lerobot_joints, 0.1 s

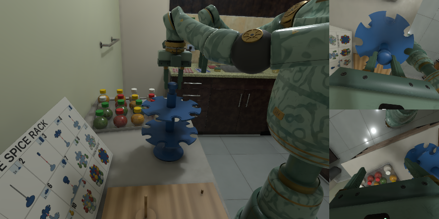R joints 41 61 -29 124 140 -150 110, 352 -329 322, 0 0 -100, 0 100 0, 110. L joints 74 -17 -60 50 100 -130 -155, 481 -102 298, 0 0 -100, -98 -17 0, 37. Torso joints 501. Base. Camera 476 561 510, 4 -90 -42, -100 -7 4
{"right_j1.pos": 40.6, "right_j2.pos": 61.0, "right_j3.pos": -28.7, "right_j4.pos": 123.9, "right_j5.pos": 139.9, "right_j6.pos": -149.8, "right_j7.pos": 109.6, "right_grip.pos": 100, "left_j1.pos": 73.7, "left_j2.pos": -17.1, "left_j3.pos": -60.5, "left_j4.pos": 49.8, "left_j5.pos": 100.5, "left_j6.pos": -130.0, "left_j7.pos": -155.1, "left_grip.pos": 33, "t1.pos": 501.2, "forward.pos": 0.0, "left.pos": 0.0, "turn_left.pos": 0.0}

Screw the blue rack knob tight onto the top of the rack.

{"right_j1.pos": 40.8, "right_j2.pos": 60.8, "right_j3.pos": -28.8, "right_j4.pos": 123.6, "right_j5.pos": 140.0, "right_j6.pos": -149.9, "right_j7.pos": 109.6, "right_grip.pos": 100, "left_j1.pos": 73.4, "left_j2.pos": -17.5, "left_j3.pos": -60.5, "left_j4.pos": 48.9, "left_j5.pos": 99.4, "left_j6.pos": -129.5, "left_j7.pos": -159.1, "left_grip.pos": 25, "t1.pos": 500.9, "forward.pos": 0.0, "left.pos": 0.0, "turn_left.pos": 0.0}
